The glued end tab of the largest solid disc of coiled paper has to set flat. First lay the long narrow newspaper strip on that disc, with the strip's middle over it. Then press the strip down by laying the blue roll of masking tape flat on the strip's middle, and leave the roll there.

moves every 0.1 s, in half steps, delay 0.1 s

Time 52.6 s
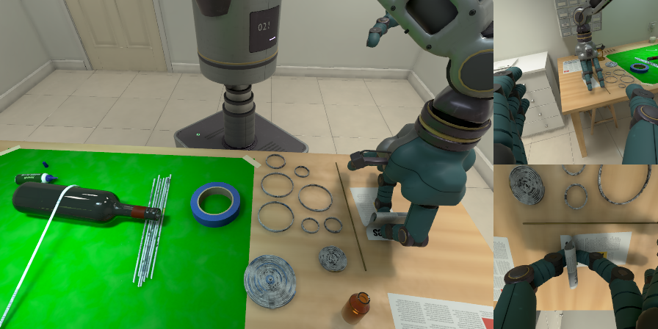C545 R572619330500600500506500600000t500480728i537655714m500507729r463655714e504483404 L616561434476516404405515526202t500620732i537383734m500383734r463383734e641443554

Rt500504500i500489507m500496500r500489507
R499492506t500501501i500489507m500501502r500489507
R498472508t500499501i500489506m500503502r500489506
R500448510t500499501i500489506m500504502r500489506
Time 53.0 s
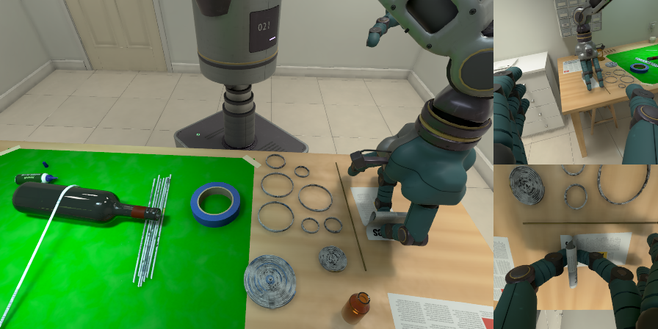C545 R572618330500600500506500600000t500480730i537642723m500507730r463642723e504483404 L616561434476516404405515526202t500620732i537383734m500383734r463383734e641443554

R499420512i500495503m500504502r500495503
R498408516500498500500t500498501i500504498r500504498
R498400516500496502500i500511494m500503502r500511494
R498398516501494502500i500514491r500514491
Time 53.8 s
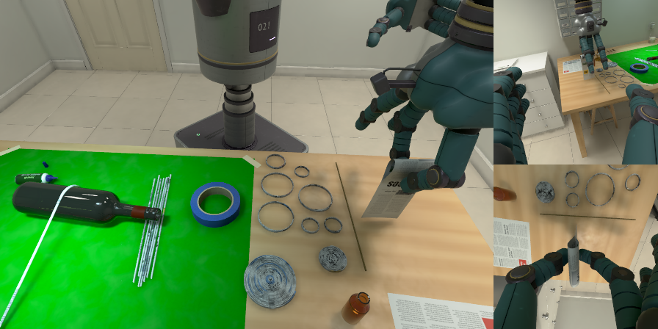C545 R572584335498600497499503600007t500477731i537650718m500513734r463650718e496453406 L616561434476516404405515526202t500620732i537383734m500383734r463383734e641443554

R425468494496478509500i500505496r500505496
R408488490496476509500i500504497r500504497
R398498488496476509500
R397498485495478511500i500503498r500503498
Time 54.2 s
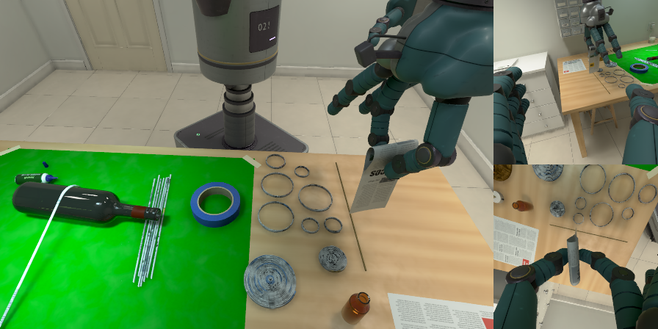C545 R558577334493599491483508598008t500477732i537658712m500514734r463658712e488441408 L616561434476516404405515526202t500620732i537383734m500383734r463383734e641443554

R395498485495478511500
R396500487495478511500r500501499
R394502487495478513500i500501499
R396504487495478513500
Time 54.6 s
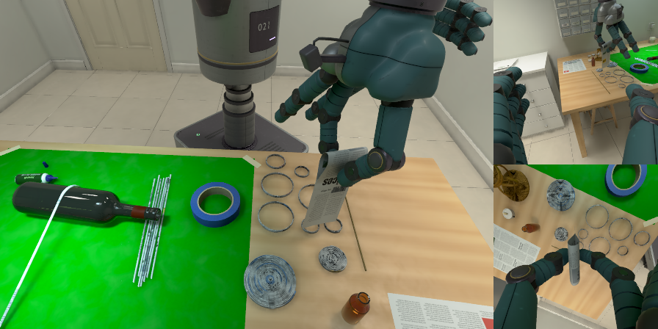C545 R536577330488598484465511593008t500477732i537661710m500514734r463661710e476434409 L616561434476516404405515526202t500620732i537383734m500383734r463383734e641443554

R399504486495478513500
R397504485495478513500
R396504487497478514500
R400504488497478514500
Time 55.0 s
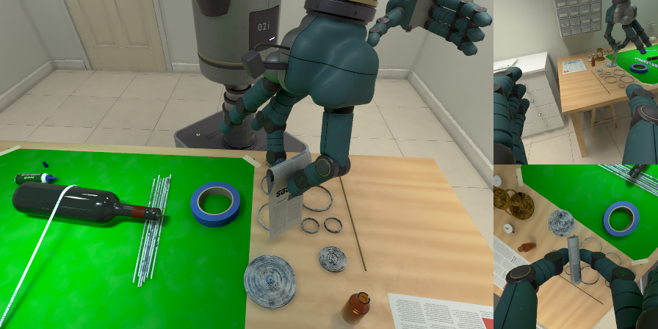C545 R513579326482596477448511585008t500477732i537661709m500514734r463661710e467429411 L615561434476516404405515526202t500620732i537383734m500383734r463383734e641443554

R410504490497482514500
R426502492497486512500
R450500494498490508500
R470498497499494506500
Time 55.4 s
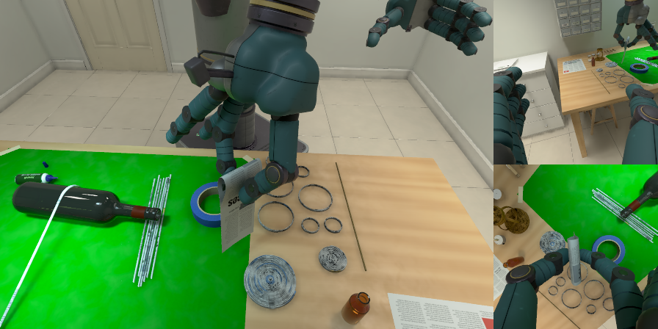C545 R494581324478593472435508576008t500477732i537662709m500514734r463661710e459425413 L615561434476516404405515526202t500620732i537383734m500383734r463383734e641443554

R487496501
hold
hold
hold
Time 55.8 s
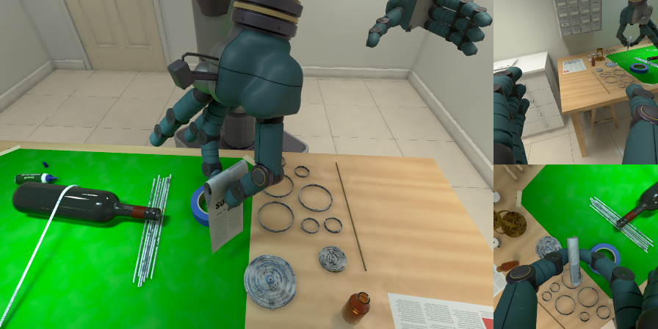C545 R490581323477593471433507574008t500477732i537662709m500514734r463661710e458425413 L615561434476516404405515526202t500620732i537383734m500383734r463383734e641443554

R500496502
hold
R501494502
hold
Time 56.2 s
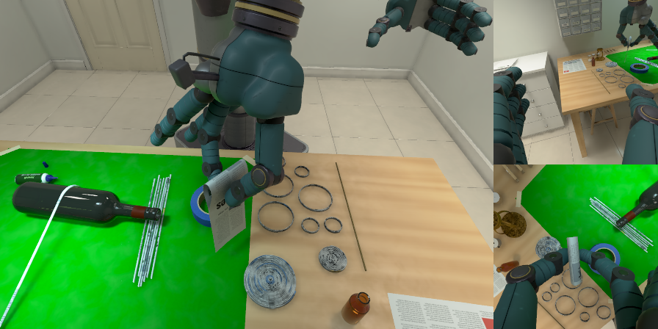C545 R490581323476593471433506574008t500477732i537662709m500514734r463661710e458425413 L615561434476516404405515526202t500620732i537383734m500383734r463383734e641443554

hold
hold
hold
R509508490
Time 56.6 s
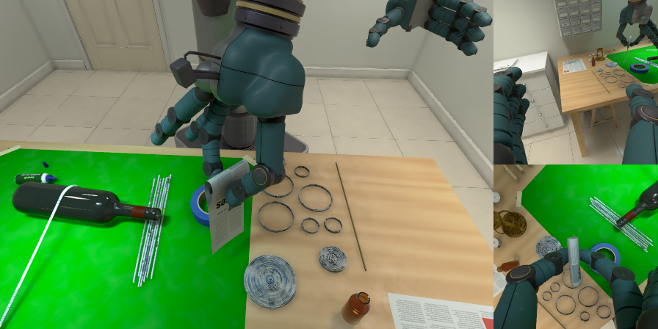C545 R490581323476593471433506574008t500477732i537662709m500514734r463661710e459425413 L615561434476516404405515526202t500620732i537383734m500383734r463383734e641443554

R520520478
R529532466
R535538459498500501500
R539542458
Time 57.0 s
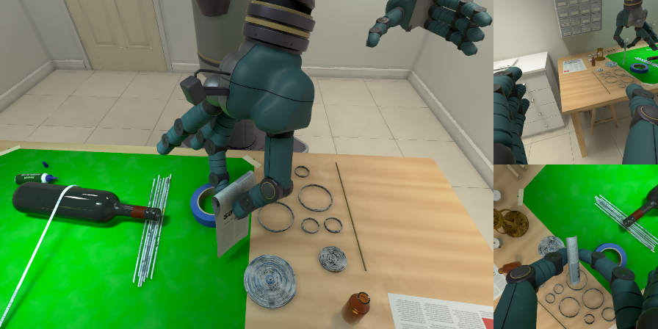C545 R494585318476593471433506574008t500477732i537662709m500514734r463661710e462431409 L615561434476516404405515526202t500620732i537383734m500383734r463383734e641443554

R543542457496500499500
R543542457
R543542457
R543542457
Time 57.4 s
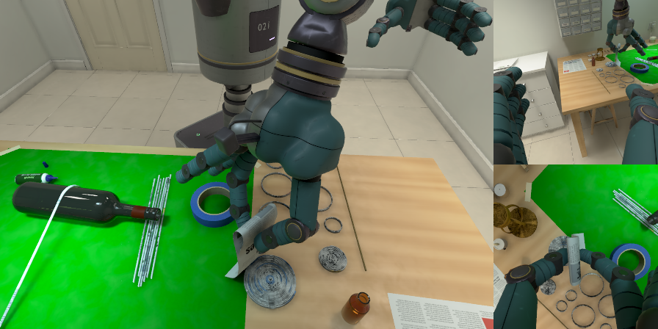C545 R503595309475593472434505575008t500477732i537662709m500514734r463661710e469445403 L615561434476516404405515526202t500620732i537383734m500383734r463383734e641442554

R542540461
R539536466
R532528471
R521518480
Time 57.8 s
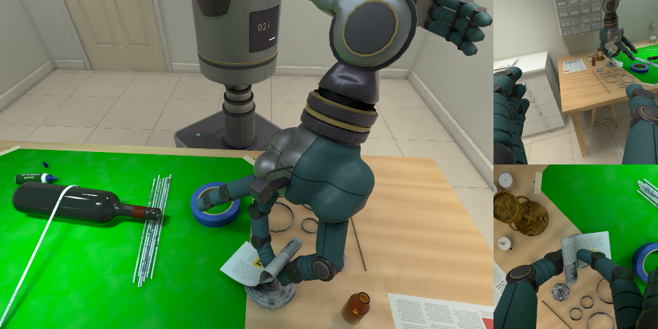C545 R512604300475593472434505575008t500477732i537662709m500514734r463661710e477461399 L615561434476516404405515526202t500620732i537383734m500383734r463383734e641442554

R513510489
R505502495
hold
hold
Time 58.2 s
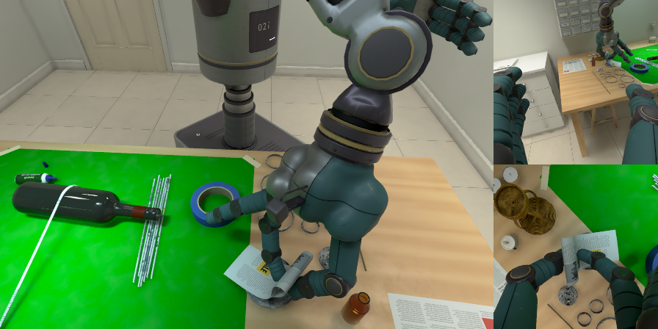C545 R515608297475593471434506575008t500477732i537662709m500514734r463661710e481467399 L615561434476516404405515526202t500620732i537383734m500383734r463383734e641443554

hold
hold
R502496499t500497501m500503501r500501499
R507494496t500477503i500501499m500525504
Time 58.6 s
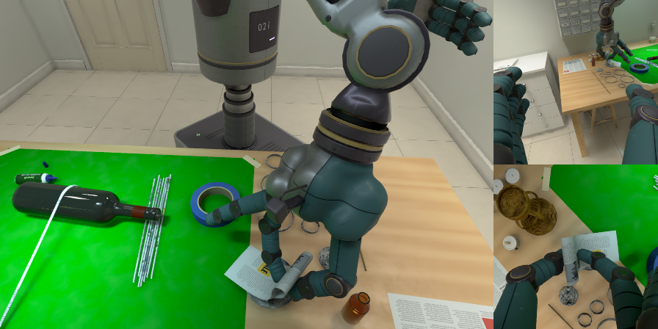C545 R515607297476592470433507574008t500477732i537662709m500514734r463661710e480466399 L615561434476516404405515526202t500620732i537383734m500383734r463383734e641443554

R513492491t500461503i500502498m500548503r500503498
R515490489t500443499m500555500
R515488487i500502498m500542498r500502498
R515484487m500527497
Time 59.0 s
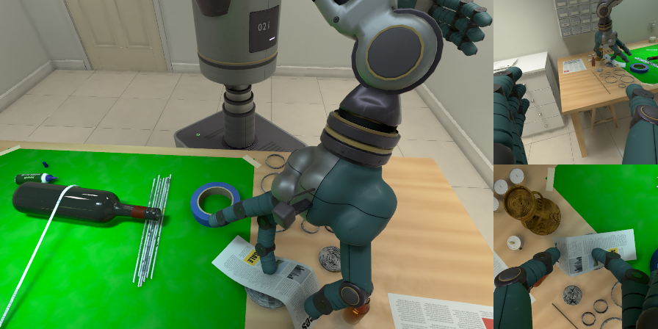C545 R517607294476592470434506574082t500444735i537663708m500555738r463663707e482469399 L615561434476516404405515526202t500620732i537383734m500383734r463383734e641443554

R515478487498498500500m500513498
R514474495498496500500
R501468506500490498500
R489464520502484499500
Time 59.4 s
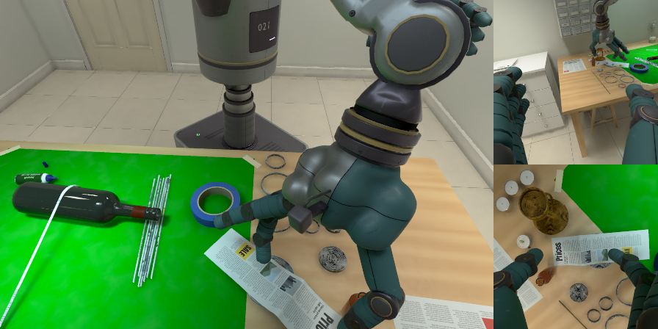C545 R520603292476592470433507574135t500417732i537664706m500581735r463664707e484470399 L615561434476516404405515526202t500620732i537383734m500383734r463383734e641443554

R474460531505476497500t500499500
R469464544507468498500e443434507
R462472546509462498500
R465482549509460498500
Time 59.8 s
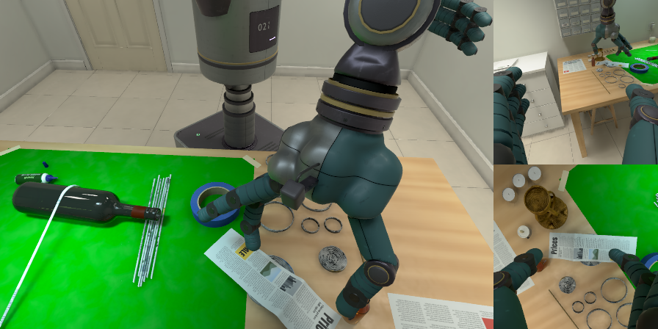C545 R516597297482593468421506561136t500416732i537664706m500581735r463664707e474456400 L615561434476516404405515526202t500620732i537383734m500383734r463383734e641443554

R464490545509458498500
R467494543509456496500
R465496543509456496500
R465496543507456498500
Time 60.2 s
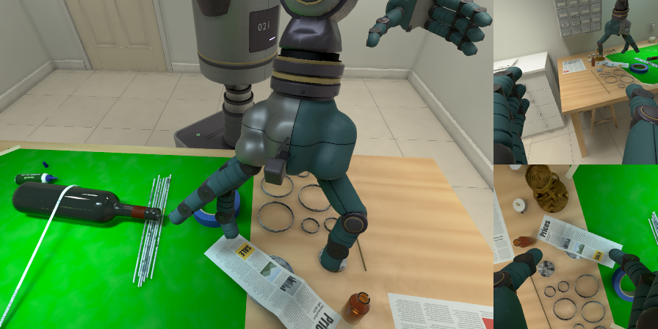C545 R510595307493594468405504532137t500416732i537664706m500581735r463664707e459444403 L615561434476516404405515526202t500620732i537383734m500383734r463383734e641443554

R465496543505456497500
R465496543503456497500
R465496543501456496500
R467496543499456496500
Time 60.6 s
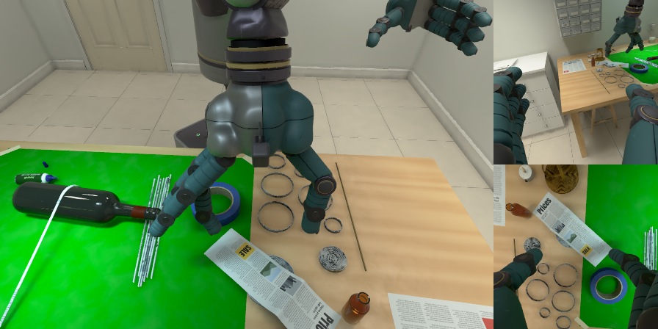C545 R503595316505595469400505499137t500416732i537664706m500581735r463664707e443439406 L615561434476516404405515526202t500620732i537383734m500383734r463383734e641443554

R467496543499456496500
R467496541499456496500
R467498541497456495500
R467498541495456495500
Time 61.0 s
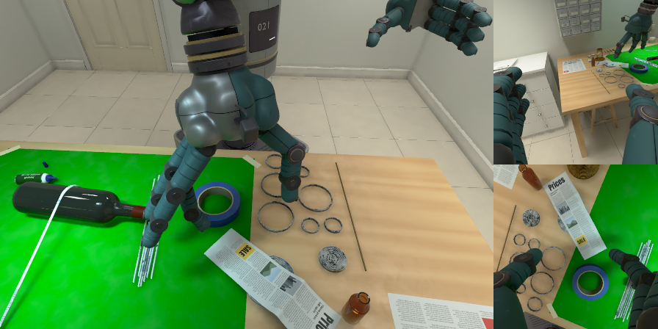C545 R497595325516594471406506465137t500416732i537664706m500582735r463664707e428436411 L615561434476516404405515526202t500620732i537383734m500383734r463383734e641443554

R467498543493456494500
R467500543493458494500
R467510543493462496500
R467522543493466496500
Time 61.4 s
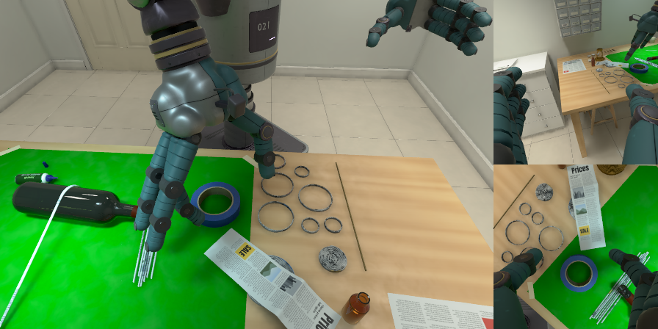C545 R491595334528592472423504436137t500416732i537664706m500582735r463664707e410438417 L615561434476516404405515526202t500620732i537383734m500383734r463383734e641443554

R469536544493472494500
R469546542495478495500
R475548533495484497500
R483542527497490497500
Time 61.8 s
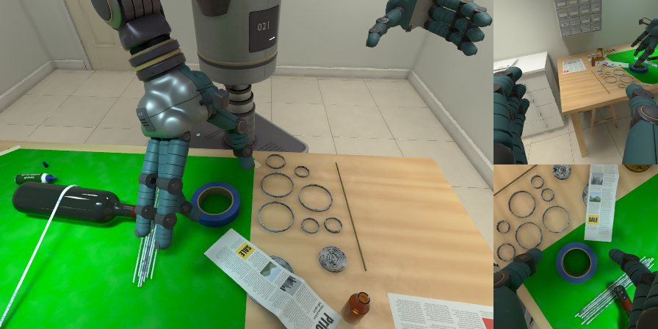C545 R484602342536590474440501420137t500416732i537664706m500582735r463664707e396446421 L615561434476516404405515526202t500620732i537383734m500383734r463383734e641443554

R492528517
R494514509500498500500
R499502504
hold
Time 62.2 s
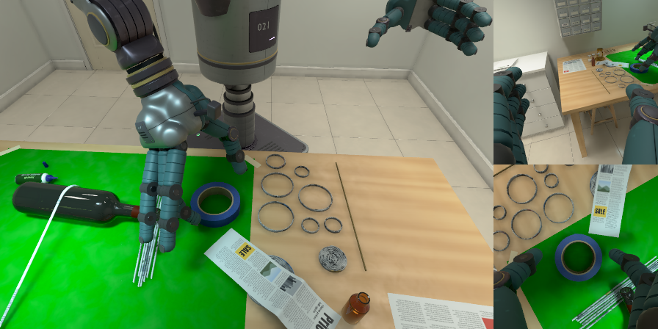C545 R481610346538589475444500417137t500416732i537664706m500582735r463664707e393452421 L615561434476516404405515526202t500620732i537383734m500383734r463383734e641443554

hold
hold
hold
R498502501
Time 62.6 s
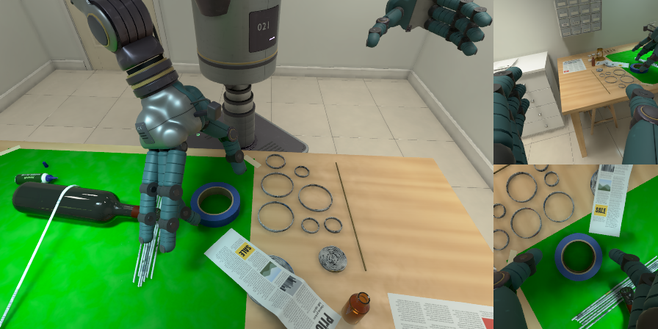C545 R481610346538589475444500417137t500416732i537664706m500582735r463664707e393452421 L615561434476516404405515526202t500620732i537383734m500383734r463383734e641443554

R493510502
R491518504e509510490
R493520504500502502500e514510487
R497518503e514512487
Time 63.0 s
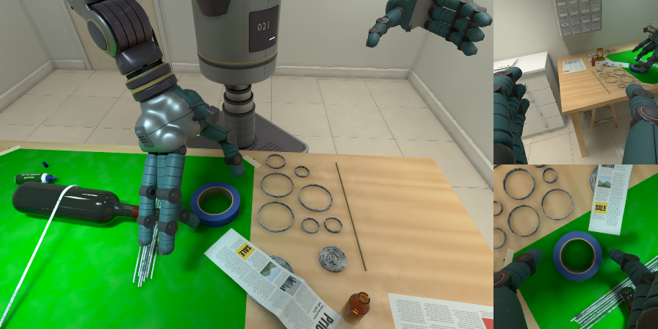C545 R480613346538589475444501417137t500416732i537664706m500582735r463664707e393453420 L615561434476516404405515526202t500620732i537383734m500383734r463383734e641443554

R497516503e514512487
R498510501500500500500e511512488
R500504502
hold
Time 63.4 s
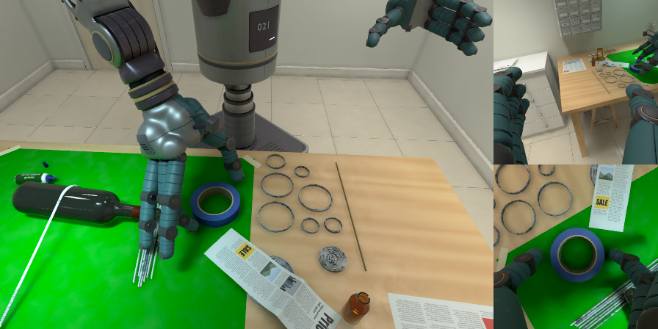C545 R480617346538589475444500417137t500416732i537664706m500582735r463664707e394455419 L615561434476516404405515526202t500620732i537383734m500383734r463383734e641443554

R500496502
hold
hold
Rt500518501m500487501
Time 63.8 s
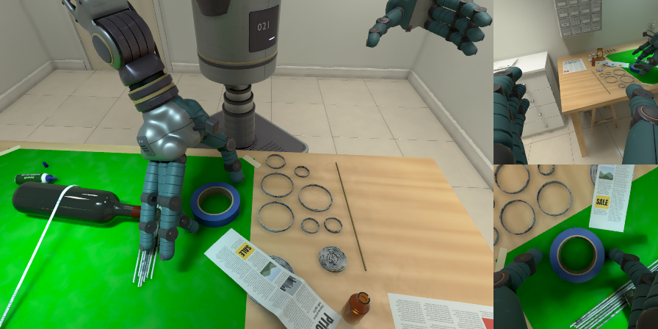C545 R480617346538589475444500417137t500416732i537664706m500582735r463664707e394455419 L615561434476516404405515526202t500620732i537383734m500383734r463383734e641443554

hold
Rt500516500m500487500
Rt500508499m500487499
Rm500487499
